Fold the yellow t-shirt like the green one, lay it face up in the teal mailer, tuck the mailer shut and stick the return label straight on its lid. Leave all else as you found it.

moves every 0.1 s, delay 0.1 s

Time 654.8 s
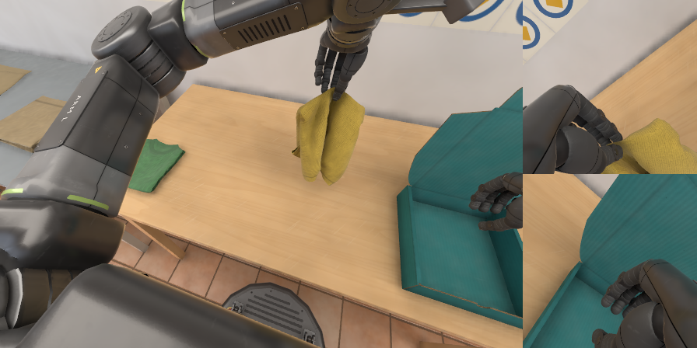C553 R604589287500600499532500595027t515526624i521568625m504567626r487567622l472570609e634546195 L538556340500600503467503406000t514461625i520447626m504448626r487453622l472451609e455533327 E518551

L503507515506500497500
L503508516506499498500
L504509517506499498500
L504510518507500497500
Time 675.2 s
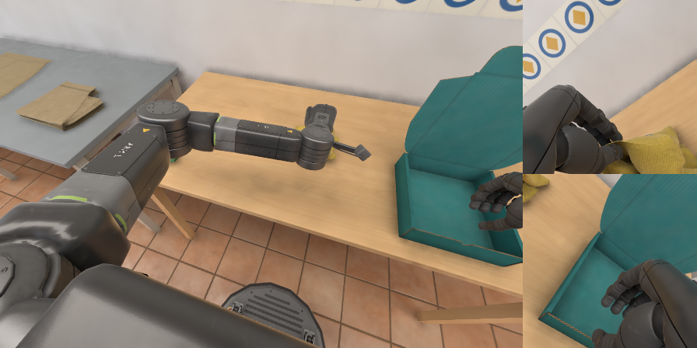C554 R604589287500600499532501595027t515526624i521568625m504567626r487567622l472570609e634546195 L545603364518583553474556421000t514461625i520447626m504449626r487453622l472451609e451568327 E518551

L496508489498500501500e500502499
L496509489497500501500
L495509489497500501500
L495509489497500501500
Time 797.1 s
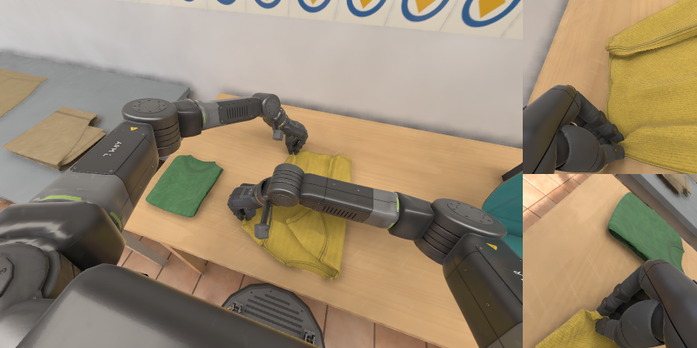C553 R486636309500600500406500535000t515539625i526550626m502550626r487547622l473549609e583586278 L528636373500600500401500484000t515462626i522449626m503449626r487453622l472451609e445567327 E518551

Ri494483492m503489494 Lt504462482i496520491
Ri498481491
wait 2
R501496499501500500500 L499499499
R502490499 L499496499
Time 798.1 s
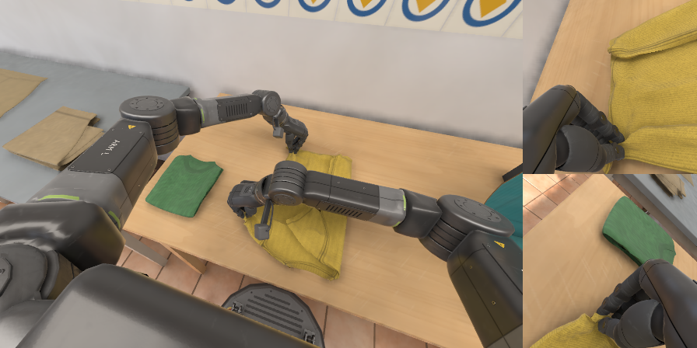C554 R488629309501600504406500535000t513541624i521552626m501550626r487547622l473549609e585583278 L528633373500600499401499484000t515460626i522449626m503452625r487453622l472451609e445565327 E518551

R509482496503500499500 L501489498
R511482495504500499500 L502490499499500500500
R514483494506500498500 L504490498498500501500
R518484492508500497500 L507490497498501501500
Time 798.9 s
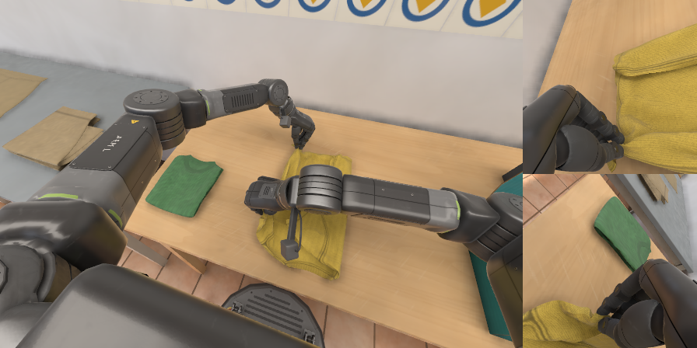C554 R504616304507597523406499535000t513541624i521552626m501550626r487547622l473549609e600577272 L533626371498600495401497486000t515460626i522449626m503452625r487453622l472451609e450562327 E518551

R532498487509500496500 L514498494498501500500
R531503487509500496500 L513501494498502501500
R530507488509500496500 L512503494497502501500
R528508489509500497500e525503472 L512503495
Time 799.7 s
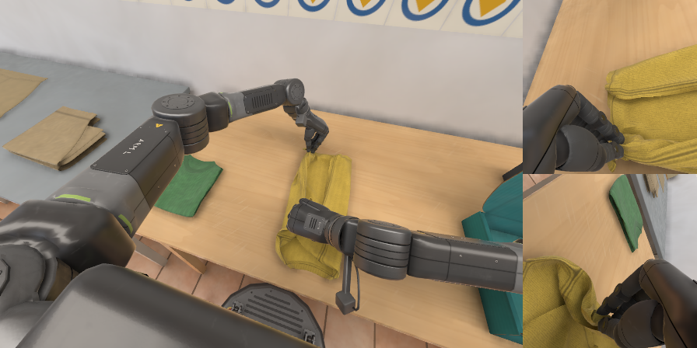C554 R527621296516587547406498535000t513541624i521552626m501550626r487547622l473549609e618579251 L543628367496599488401495491000t515460626i522449626m503452625r487453622l472451609e461565326 E518551

R512511495504500498500 L505505498
R510512495503500498500 L504505498
R508512496503500499500 L504504498500501500500
R507512497503500499500 L502504498
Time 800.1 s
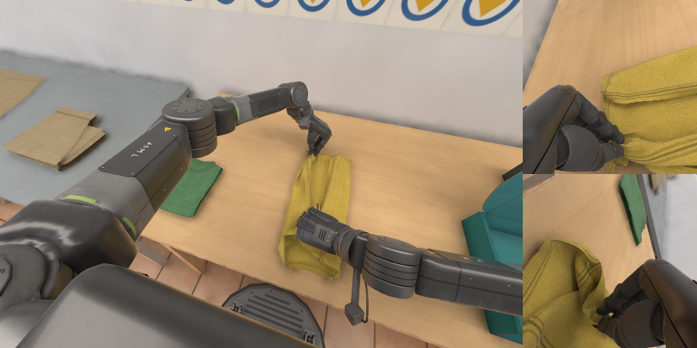C554 R531626294517584551406498535000t513541624i521552626m501550626r487547622l473549609e621581243 L545630367496599487400495493000t515460626i522449626m503452625r487453622l472451609e465566325 E518551

R506510497503500499500 L502504498499501500500
R503509497503500499500 L501504499
R501505498 L501502499500501500500
hold
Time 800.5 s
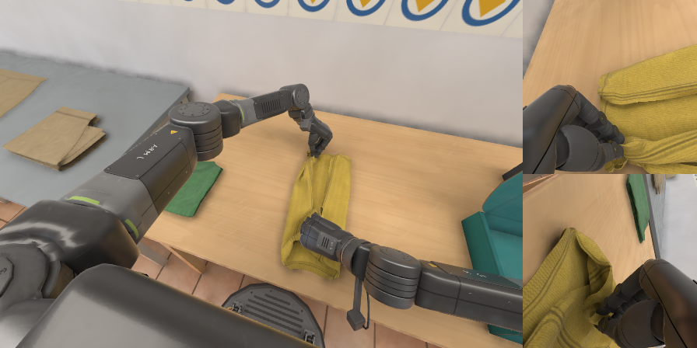C554 R533630294518582555406498535000t513541624i521552626m501550626r487547622l473549609e622583239 L546632366495599487400494494000t515460626i522449626m503452625r487453622l472451609e467567324 E518551

hold
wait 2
R499500500
L498499500
R498500500
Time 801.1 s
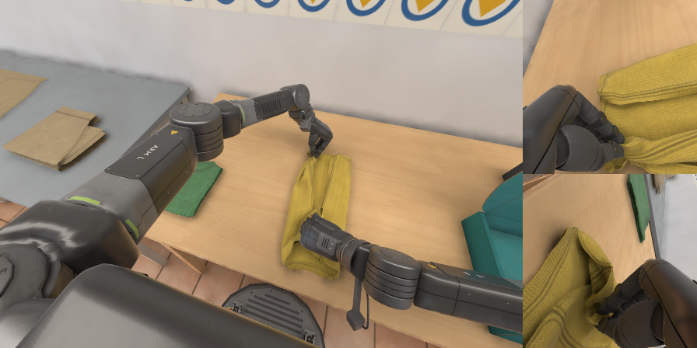C554 R533630294518582554406498535000t513541624i521552626m501550626r487547622l473549609e622583239 L546632366495599487400494494000t515460626i522449626m503452625r487453622l472451609e467567324 E518551

R498499500
hold
hold
R497492500499500501500 L497495499
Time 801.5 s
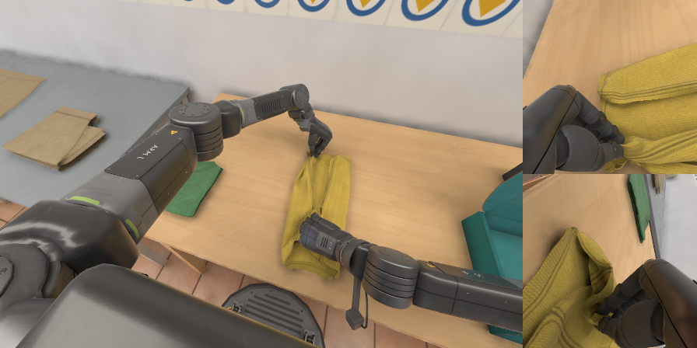C554 R533630294518582554406498535000t513541624i521552626m501550626r487547622l473549609e622583240 L546632367495599487400494494000t515460626i522449626m503452625r487453622l472451609e467567324 E518551

R493486501497500501500 L496492499500499499500e492493504
R490481503496500501500 L495490500501499499500
R487480504495500501500 L494490500501499500500
R485479505494500502500 L493489501501498500500
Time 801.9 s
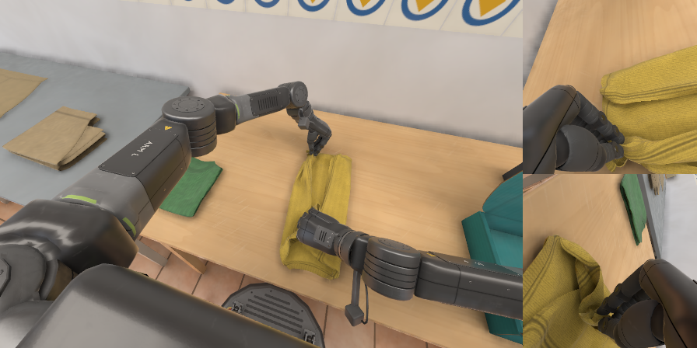C554 R530623295517585550406498535000t513541624i521552626m501550626r487547622l473549609e620580246 L544629367496599488400495493000t515460626i522449626m503452625r487453622l472451609e463564325 E518551

R483481505494500502500e489487527 L492490501502498499500
R480483506493500502500 L491491501502498499500
R477486507492500503500 L489492502502498499500
R472487509490500503500 L487493502502498499500
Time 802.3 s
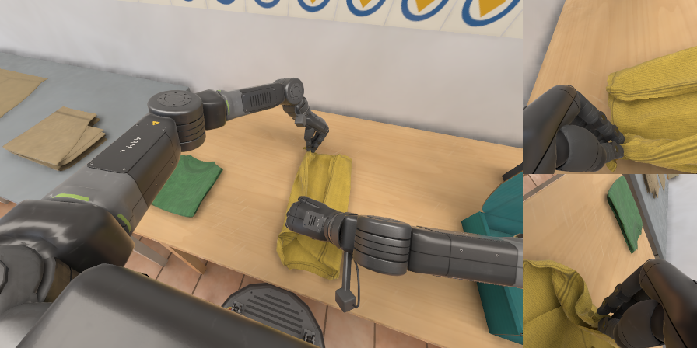C554 R522617298514590541406498535000t513541624i521552626m501550626r487547622l473549609e615576258 L541626368497599490401496490000t515460626i522449626m503452625r487453622l472451609e457562327 E518551

R468488511489500504500 L485494503503499499500
R466490512488500504500 L485495503503499499500
R467494512488500504500 L485497503502498500500
R468499511490500504500 L486499502503499500500
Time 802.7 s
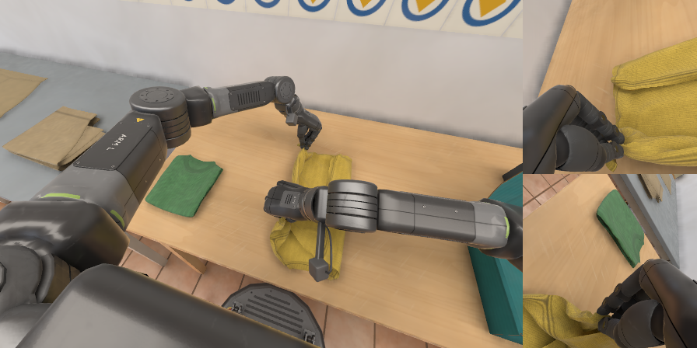C554 R508614302509597524406499535000t513541624i521552626m501550626r487547622l473549609e604574270 L535624369498600494401498487000t515460626i522449626m503452625r487453622l472451609e450561327 E518551

R470505510492500503500 L487501502503500499500
R473510508493500503500 L489504501503500499500
R476513507493500503500 L490505501503499499500
R480513506495500502500 L492506500502500499500
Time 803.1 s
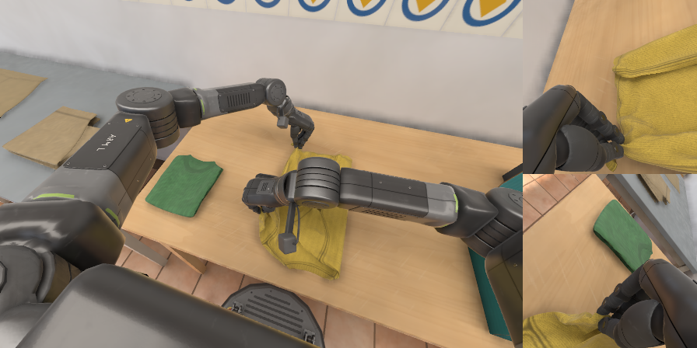C554 R496618306504599513406500535000t513541624i521552626m501550626r487547622l473549609e594577276 L530626371500600499401500487000t515460626i522449626m503452625r487453622l472451609e444562327 E518551

R484512505496500502500 L493505501502500499500
R487511504 L495505500
R490510502498500501500 L495504500502500500500
R492510501 L496504500502500500500
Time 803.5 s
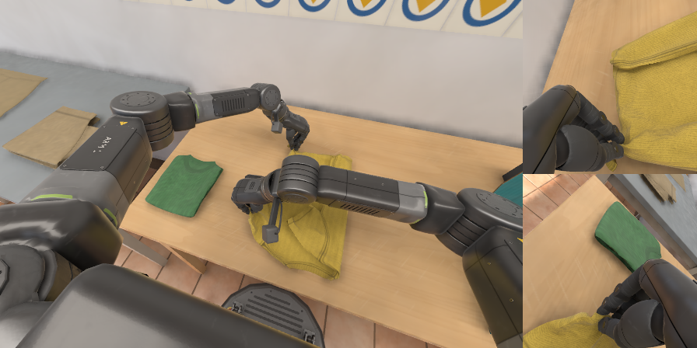C554 R490623308503600508406500535000t513541624i521552626m501550626r487547622l473549609e588580278 L528628371501600501401501487000t515460626i522449626m503452625r487453622l472451609e441563327 E518551

R494509501e494502502 L497503499
R496507500499500501500 L498503499501500500500
R498505500 L498503499
R499503499 L499501499501500500500
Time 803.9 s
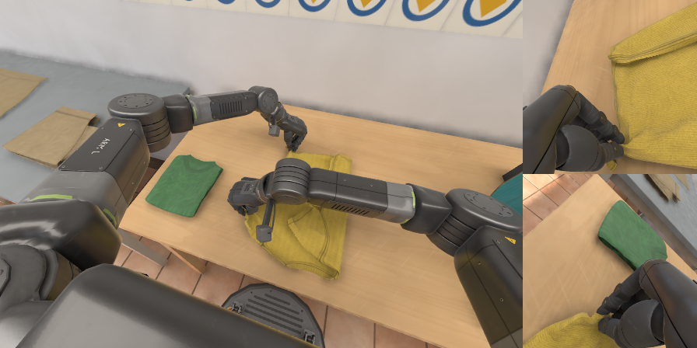C554 R488626308502600507406500535000t513541624i521552626m501550626r487547622l473549609e586581279 L526630372501600502401501487000t515460626i522449626m503452625r487453622l472451609e440564326 E518551

hold
L501498499
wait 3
R501499499 L501499498
R502499499 L502499498
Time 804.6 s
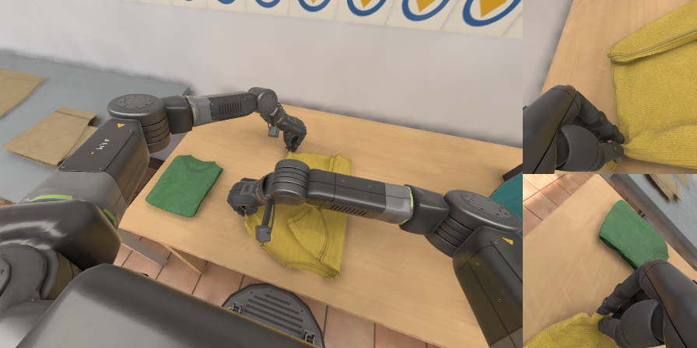C554 R488627308502600507406499535000t513541624i521552626m501550626r487547622l473549609e586582278 L526630372501600503401501487000t515460626i522449626m503452625r487453622l472451609e440564326 E518551

hold
hold
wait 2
R504498497502500499500 L502498500
R507496495504500498500 L503497502499500500500
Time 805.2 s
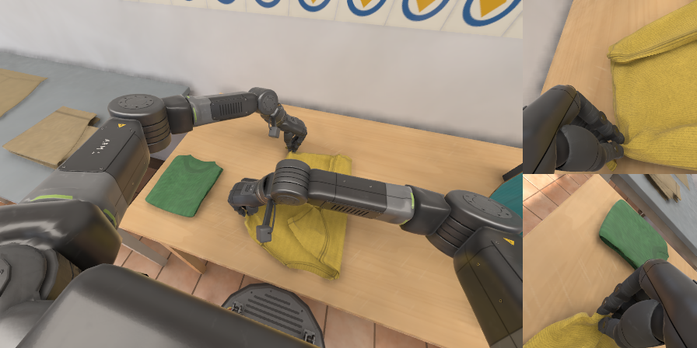C554 R488627308502600507406499535000t513541624i521552626m501550626r487547622l473549609e586581278 L527630372501600503401501487000t515460626i522449626m503452625r487453622l472451609e441564326 E518551

R510495494506500498500 L504496504e508497501
R512495493507500498500 L504496504499499500500
R513495492507500498500 L505496504499499500500
R515495492508501497500 L505497503499499501500
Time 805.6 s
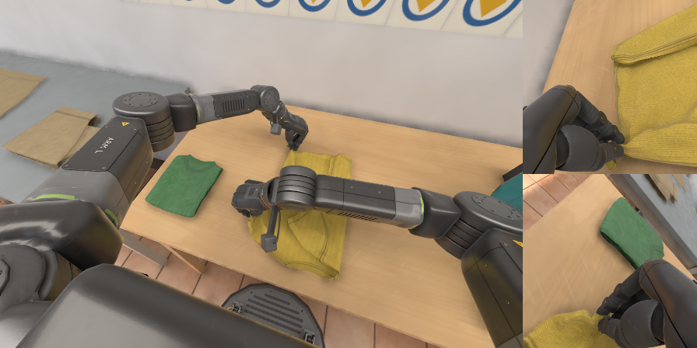C554 R492625306505599514406499535000t513541624i521552626m501550626r487547622l473549609e589581277 L528630373501600502401501486000t515460626i522449626m503452625r487453622l472451609e443563327 E518551

R517497491508500497500 L506497501499500501500
R518499490508500497500 L506497501
R520500490508500497500 L506498500499500500500
R521500490508500497500 L506498498
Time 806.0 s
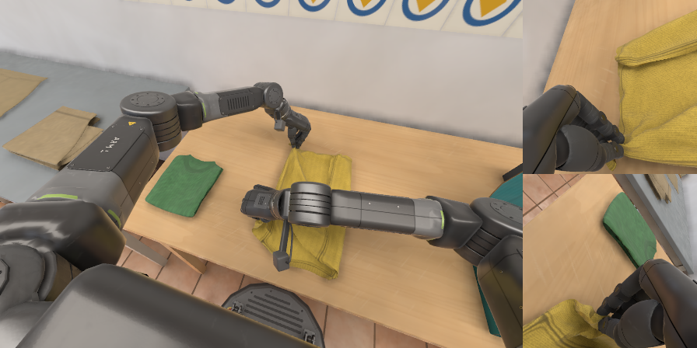C554 R500624303509596527406499535000t513541624i521552626m501550626r487547622l473549609e597581272 L530629375500600500401500486000t515460626i522449626m503452625r487453622l472451609e447564327 E518551

R521500490508500497500 L507498498499499501500
R521500490508500497500 L508498498
R521500490507500497500 L507498498499500500500
R520500491506500498500 L506498498499500500500
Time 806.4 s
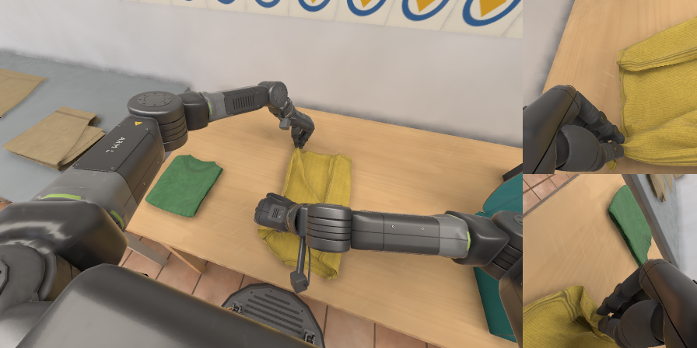C554 R509624300513592538406499535000t513541624i521552626m501550626r487547622l473549609e604582266 L533629374499600498401499485000t515460626i522449626m503452625r487453622l472451609e450564327 E518551

R517501492505500498500 L506499497499500500500
R514501493505500498500e513498488 L505499497
R508500496e508497494 L502499498
hold
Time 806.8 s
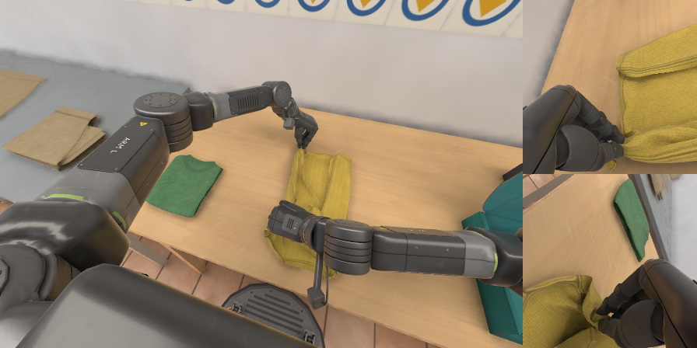C554 R515625297515588544406498535000t513541624i521552626m501550626r487547622l473549609e609582261 L535629373499600497401499486000t515460626i522449626m503452625r487453622l472451609e452564327 E518551

R500499499
hold
hold
hold
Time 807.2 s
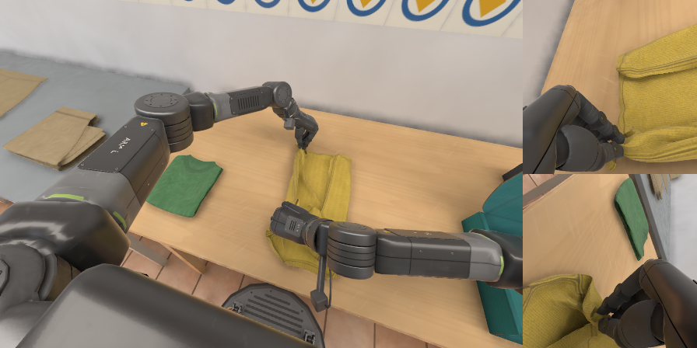C554 R516625297515588544406499535000t513541624i521552626m501550626r487547622l473549609e609582261 L535629373499600497401499485000t515460626i522449626m503452625r487453622l472451609e452564327 E518551

hold
R499500499 L499498499
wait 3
R504500498501500500500 L502499498499500501500
R509500496503500500500 L504499496498501501500
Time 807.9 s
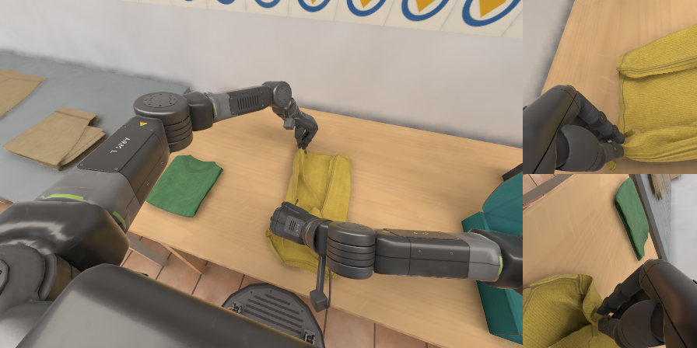C554 R516625297515588545406499535000t513541624i521552626m501550626r487547622l473549609e610582261 L535629373499600496401498485000t515460626i522449626m503452625r487453622l472451609e452564327 E518551

R514501495504500499500 L506499495498501501500
R516502495504500499500 L507500494498501501500
R516503494504500499500 L508501494497501501500
R516503494504500499500 L508501495497501501500
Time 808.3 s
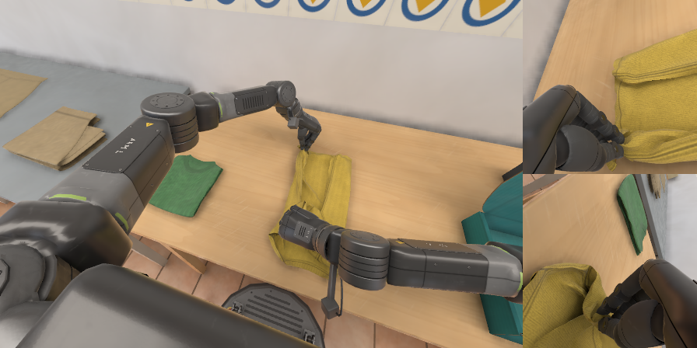C554 R522626296516585550406498535000t513541624i521552626m501550626r487547622l473549609e615582254 L538629371497600493401496487000t515460626i522449626m503452625r487453622l472451609e456564327 E518551

R517503494504500498500 L509502495497501501500
R517503495503500499500 L509502495498501501500
R515504495502500499500 L509503495498502501500
R513504495 L508504496498502500500
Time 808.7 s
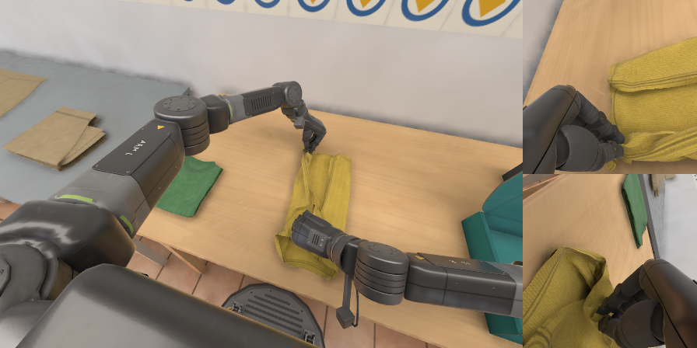C554 R529628294518583553406498535000t513541624i521552626m501550626r487547622l473549609e620581246 L542630369496599489401494489000t515460626i522449626m503452625r487453622l472451609e462566325 E518551

R511503496501500499500 L507504496498502500500
R509503497501500500500 L506503497498501500500
R504501498501500500500 L503501498
R501500498
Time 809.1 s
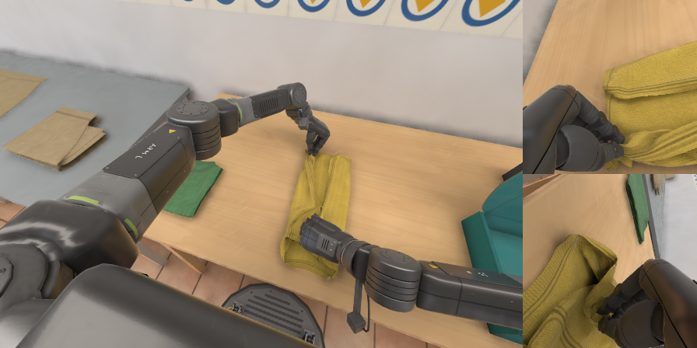C554 R533629293518582554406497535000t513541624i521552626m501550626r487547622l473549609e623581241 L545632368495599486401494491000t515460626i522449626m503452625r487453622l472451609e467567324 E518551

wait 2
R499499500
hold
R499499500
R498499501 L499499500
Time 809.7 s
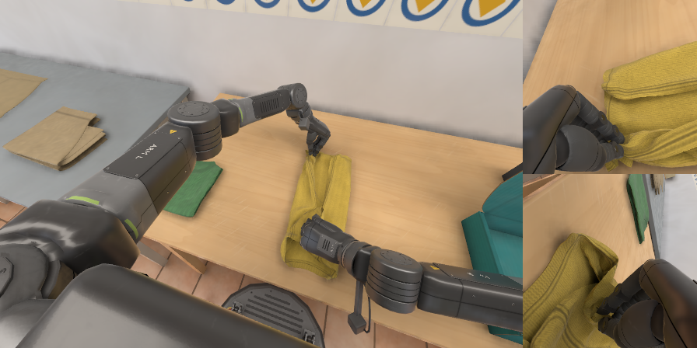C554 R533629293518582554406498535000t513541624i521552626m501550626r487547622l473549609e623581241 L544632368495599487401494491000t515460626i522449626m503452625r487453622l472451609e467567324 E518551

hold
R499499500
hold
hold
R496492500499500500500 L497496499
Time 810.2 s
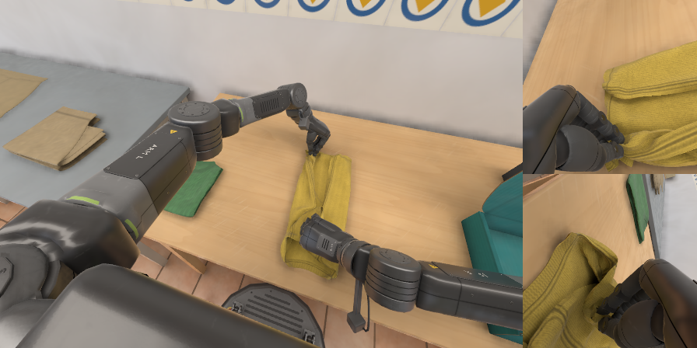C554 R533629293518582554406498535000t513541624i521552626m501550626r487547622l473549609e623581241 L544632368495599487401494491000t515460626i522449626m503452625r487453622l472451609e467567324 E518551

R492485502497500501500e497489516 L496492499501500500500
R488480504495500502500 L494490500
R485479505494500502500 L494489500502500499500
R483480506494500501500 L492490500
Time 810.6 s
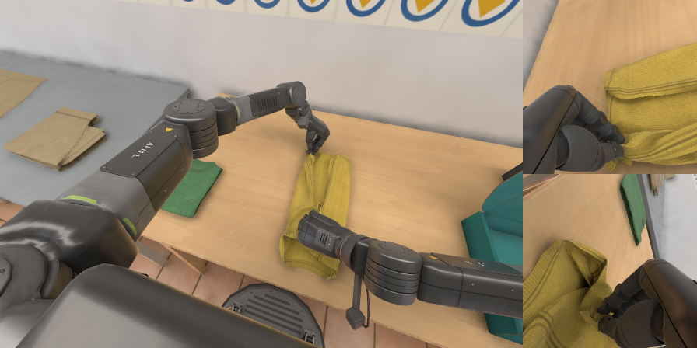C553 R530624294516585550406497535000t513541624i521552626m501550626r487547622l473549609e621576249 L543630369495599488401494491000t515460626i522449626m503452625r487453622l472451609e463565325 E518551

R480482507493500502500 L491490500502500499500
R476484508491500503500 L489492501502500499500e485493504
R472486509490500503500 L488493502502499499500
R467488511489500504500 L486495503503498499500
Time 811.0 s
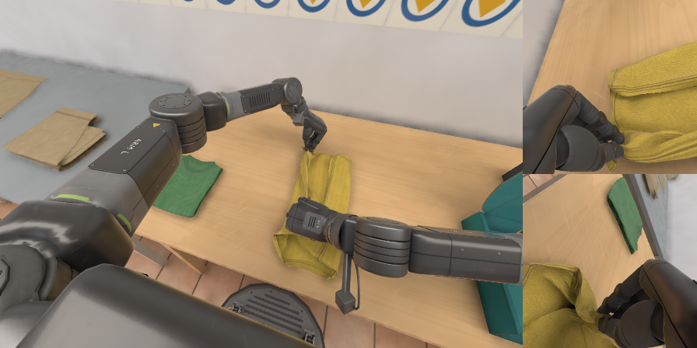C554 R521617297513591540406498535000t513541624i521552626m501550626r487547622l473549609e613572262 L539626369497600491401496491000t515460626i522449626m503452625r487453622l472451609e456563327 E518551

R463490513488500504500 L485495503503498499500
R463494513488500504500 L484497503503498499500
R464499512489500504500 L485499503503499499500
R466506511490500504500e471503520 L486502502503499499500
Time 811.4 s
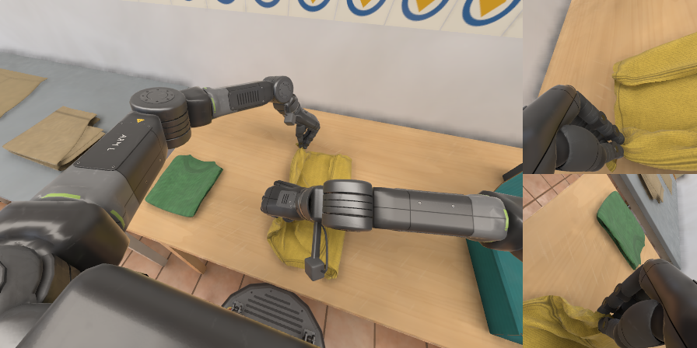C554 R506614302508597524406499535000t513541624i521552626m501550626r487547622l473549609e601571274 L534625371498600495401498488000t515460626i522449626m503452625r487453622l472451609e449562327 E518551

R468511510492500503500e472506517 L488504501503500499500
R472514508493500503500e475509512 L489506501503500499500
R477515506493500503500 L491506501503500500500
R482514505495500502500 L492505501502500500500
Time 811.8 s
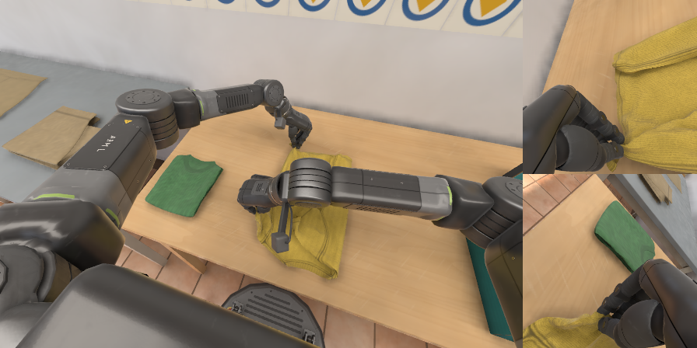C554 R493619306504599512406500535000t513541624i521552626m501550626r487547622l473549609e591574279 L529627372500600499401500487000t515460626i522449626m503452625r487453622l472451609e443563327 E518551

R486513504497500502500 L494505500502500499500
R489512502497500502500 L495505500502500499500
R491512501497500501500 L496504500
R494510501498500501500 L497504499501500500500
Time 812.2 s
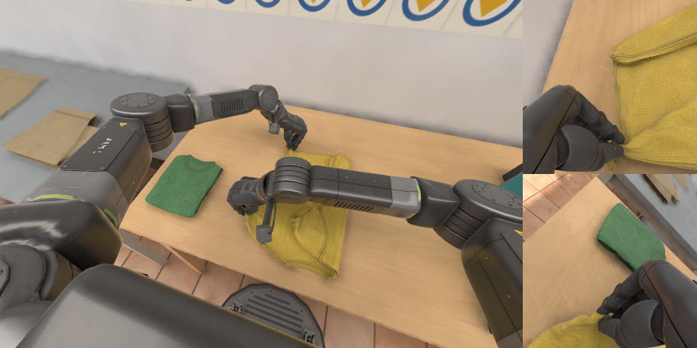C554 R488625307502600506406500535000t513541624i521552626m501550626r487547622l473549609e586577280 L526630373501600502401501487000t515460626i522449626m503452625r487453622l472451609e441564326 E518551

R496508500 L498503499501500500500
R499504500 L499502499
R500501499500500500500
hold
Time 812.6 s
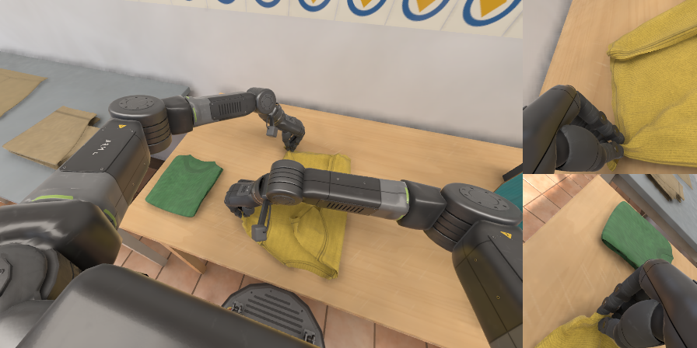C554 R486628308501600504406500535000t513541624i521552626m501550626r487547622l473549609e584579280 L525632373501600503401501487000t515460626i522449626m503452625r487453622l472451609e440565326 E518551

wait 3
R502498499 L502498498
R502498498
hold
hold
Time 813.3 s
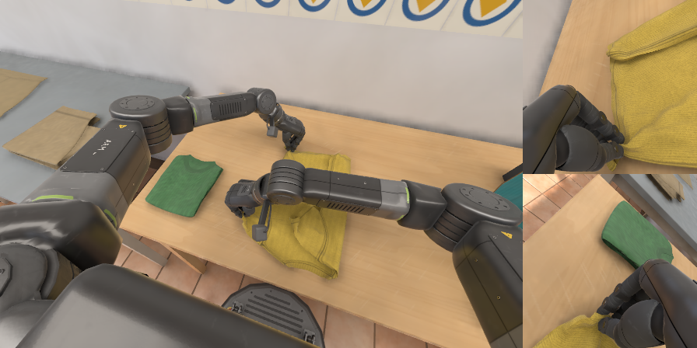C554 R486628307501600504406500535000t513541624i521552626m501550626r487547622l473549609e585579280 L526631373501600503401501487000t515460626i522449626m503452625r487453622l472451609e440565326 E518551

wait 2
R502495498 L502497499
R505491498502500499500 L503495499
R507488498503500499500 L504494499499500500500
R509487497503500499500 L505494498
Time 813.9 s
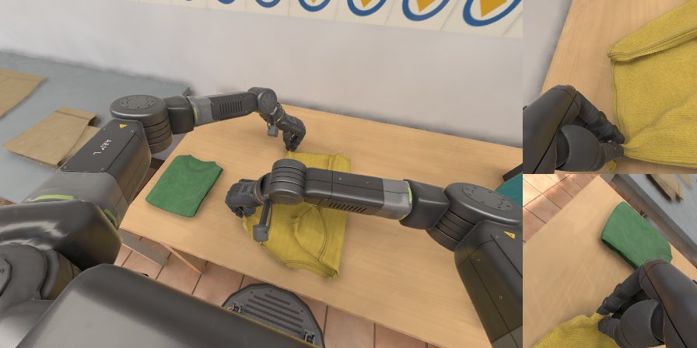C554 R487626307502600506406500535000t513541624i521552626m501550626r487547622l473549609e586577280 L526630373501600503401501487000t515460626i522449626m503452625r487453622l472451609e441564326 E518551

R512486495503500499500 L506494498499500501500
R515486494504500499500 L507493498499500501500
R518487493506500498500 L509493498498500501500
R522487492508500497500 L511493497
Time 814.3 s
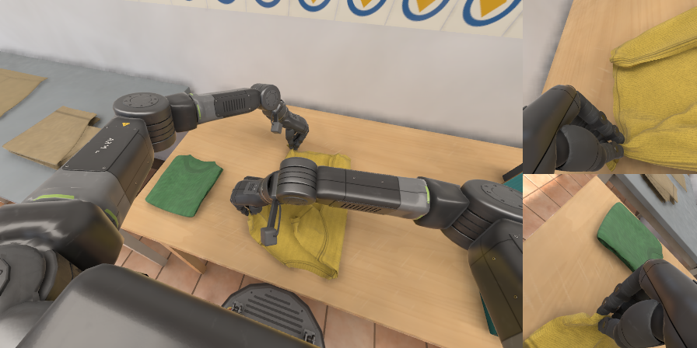C554 R493621306503599511406499535000t513541624i521552626m501550626r487547622l473549609e592574279 L529628373500600501401500487000t515460626i522449626m503452625r487453622l472451609e444563327 E518551

R527487489509500497500 L513493496498501500500e513495501
R532488487509500497500 L514493496497501501500
R535491487509500497500 L515494495497501501500
R536495487510500496500e531493478 L515496495498501501500
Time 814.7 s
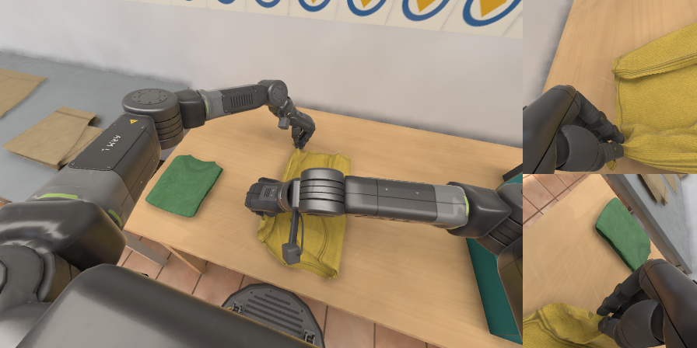C554 R504616302508597523406499535000t513541624i521552626m501550626r487547622l473549609e603572272 L534626371499600497401498488000t515460626i522449626m503452625r487453622l472451609e450562327 E518551

R535500487510500496500e530496475 L515499495498501501500
R534504487509500497500e529500471 L516500495497501501500
R534508487509500497500e528504467 L515502495
R532509488509500497500 L514503495498501501500
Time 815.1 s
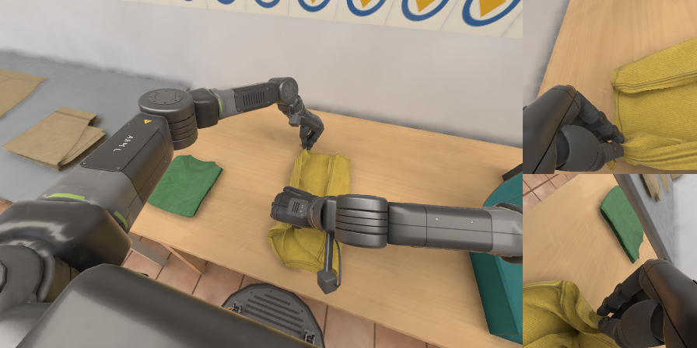C554 R519616298512592537406498535000t513541624i521552626m501550626r487547622l473549609e615571260 L540626370498600493401497490000t515460626i522449626m503452625r487453622l472451609e458563327 E518551

R527510490508500497500 L513503495498501501500
R522511492507500497500 L511503495498501500500
R518513493506500497500 L509503496499501500500
R515513494505500498500 L507504498499501500500
